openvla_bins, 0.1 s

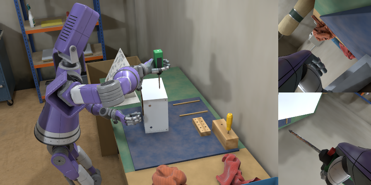R 149 -131 1637, 100 -5 5, -7 -43 90, 0, tips 16 46 119, 21 59 121, 5 48 123, -11 54 118. L 1 142 1842, 97 -24 -5, -8 -49 87, 46, tips 15 -16 124, 21 -77 125, 4 -77 125, -12 -78 122. Base. Camera 1999, -6 -87 -49

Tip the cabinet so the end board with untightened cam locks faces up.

132 132 119 128 129 129 0 128 128 128 128 128 128 128 128 128 128 130 129 128 128 128 128 128 128 123 128 128 128 128 128 128 128 128 128 128 128 128 128 128 128
